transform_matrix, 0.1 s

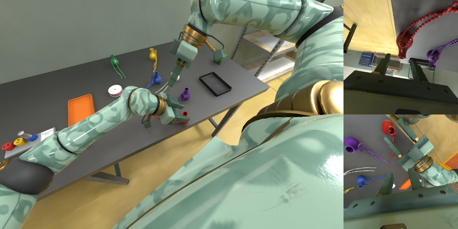R 404 -246 210, 11 45 -88, -64 72 29, 40. L 335 -252 80, -27 -71 -65, 93 -36 0, 54. Camera 159 -45 472, 43 -35 -83, -63 -78 0
right matrix: -0.763 -0.637 0.111 0.404 -0.532 0.715 0.454 -0.246 -0.368 0.287 -0.884 0.210; gripper: 0.040
left matrix: 0.236 0.933 -0.273 0.335 0.602 -0.360 -0.712 -0.252 -0.763 0.003 -0.647 0.080; gripper: 0.054

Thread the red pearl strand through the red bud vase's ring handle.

right matrix: -0.763 -0.637 0.110 0.407 -0.532 0.715 0.453 -0.293 -0.368 0.287 -0.885 0.212
left matrix: 0.236 0.932 -0.275 0.341 0.603 -0.362 -0.711 -0.215 -0.762 0.002 -0.647 0.107
